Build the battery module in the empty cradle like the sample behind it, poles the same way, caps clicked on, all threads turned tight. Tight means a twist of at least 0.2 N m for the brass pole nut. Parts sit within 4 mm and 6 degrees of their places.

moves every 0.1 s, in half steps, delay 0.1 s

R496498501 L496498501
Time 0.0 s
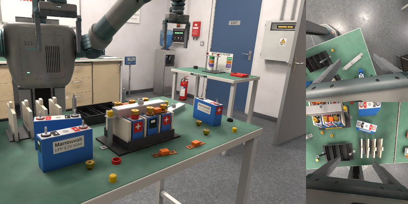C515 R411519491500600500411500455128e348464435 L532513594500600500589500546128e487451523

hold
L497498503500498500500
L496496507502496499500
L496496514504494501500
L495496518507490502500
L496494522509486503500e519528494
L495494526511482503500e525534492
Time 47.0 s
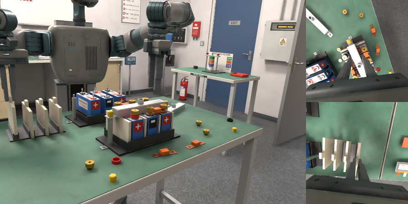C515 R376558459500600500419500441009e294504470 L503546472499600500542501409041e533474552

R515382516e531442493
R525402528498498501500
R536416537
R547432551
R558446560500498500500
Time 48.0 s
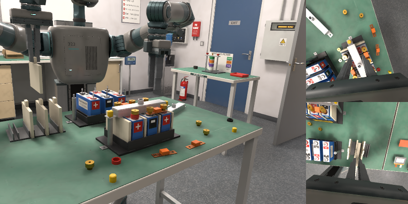C515 R395527477499600499421499439009e315482465 L503546472499600500542501409041e533474552

R604494609500496500500e631450490
R592502597e620460495
R580512584501496498500e606474497 L499498502
R565530568e589492496
R552544555e575506494
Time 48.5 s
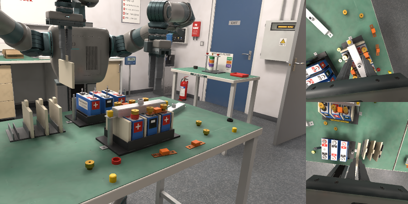C515 R416527498499600499422498437009e341471463 L503546472499600500542500409041e533474552

R540564542e564522489
R529578533e552534486
R517596522e540550481
R508604514500498500500e529558479
R502594506
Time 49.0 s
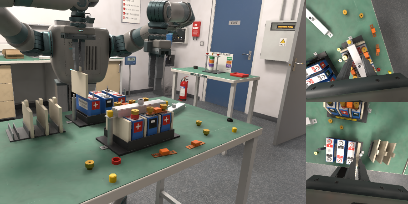C515 R424541507500600499423499436009e354475461 L503546472499600500542500409041e533474552

R499574504
R499542502
hold
hold
R499498502
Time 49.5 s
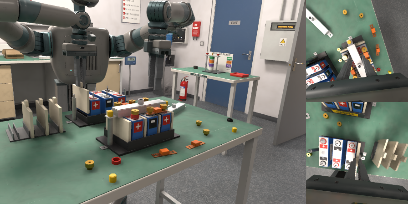C515 R425555508499600499423499436009e357483458 L503546472499600500542500409041e533474552

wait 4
R498498501
hold
hold
R498500501
R498506501501502498500
R498510501
R498512501
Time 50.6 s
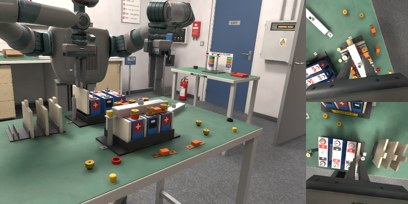C515 R425556507500600500423500436009e357484458 L503546472499600500542500409041e533474552

R498512501
R501512502
R501512502
R499512502
R499512502
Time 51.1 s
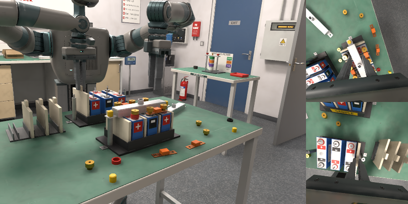C515 R425559507500600500423500437009e356486457 L503546472499600500542500409041e533474552

R499514502
R499514502
R499514502
R499512502
R499512502
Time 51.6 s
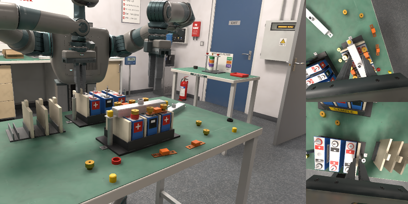C515 R425562507500600500423500437009e357489457 L503546472499600500542500409041e533474552

R499512502
R499512502
R498510501
R498508501
R498506501
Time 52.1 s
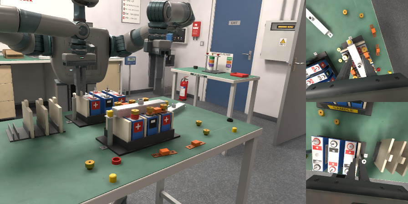C515 R425565507500600500423500436009e357491456 L503546472499600500542500409041e533474552

hold
R499502502500500500510
R499502502500500500509
hold
hold
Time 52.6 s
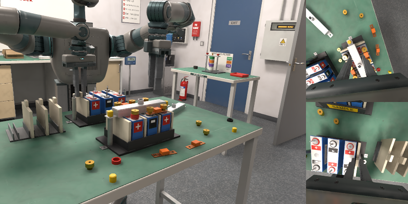C515 R425566507500600501423501436018e357492456 L503546472499600500542500409041e533474552

hold
hold
R498476501e493480504
R494454495
R476440476
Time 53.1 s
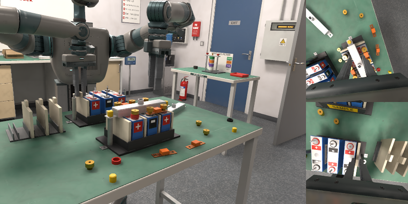C515 R425565507500600500423501436018e357492456 L503547472499600500542500409041e533474552

R454444453500502500510
R427458426
R409472406500504500500e359514509
R396486391498504501500e344524516
R390496385498506501500
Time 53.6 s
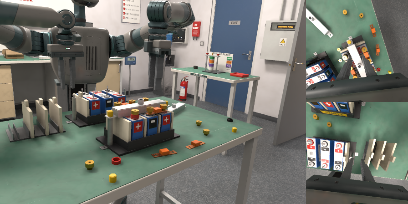C515 R413556494501600501422501437028e339488457 L503546472499600500542500409041e533474552

R387506384
R390510387499504502500
R405512401499504502500e393536534
R426510422
R454506451
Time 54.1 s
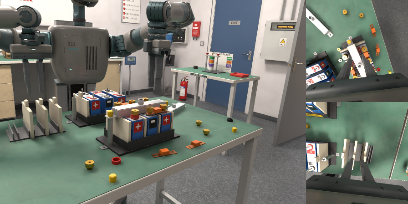C515 R391557471501600501420501440028e308497464 L503546472499600500542500409041e533474552

hold
hold
hold
hold
hold
